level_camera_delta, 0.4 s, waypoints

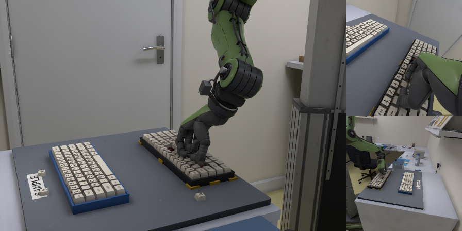R 36 328 775, -19 94 -26, -50 14 86, 12, tips 17 27 106, 18 65 106, 6 44 74, -10 41 66. Base. Camera 364, 0 28 96, 100 -1 0

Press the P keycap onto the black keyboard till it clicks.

R497508497498499499505t500500501i497510506m499500500r500500500 B500500500
